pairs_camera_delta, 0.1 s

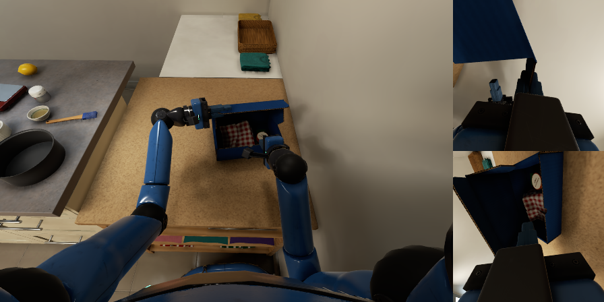R 130 -29 697, -11 -32 94, 8 94 33, 0. L 4 -147 708, 96 -19 20, -5 -83 -55, 6. Base. Head -3 54. Camera 752, 0 -58 -81

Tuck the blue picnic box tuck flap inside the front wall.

R: position x=+0 y=-1 z=+1 rotation rx=-0.1 ry=+0.0 rz=+0.0 | L: position x=+1 y=+6 z=+4 rotation rx=+3.5 ry=-0.4 rz=+0.3 grip=-6 | base forward=+0 left=+0 turn_left=+0.0
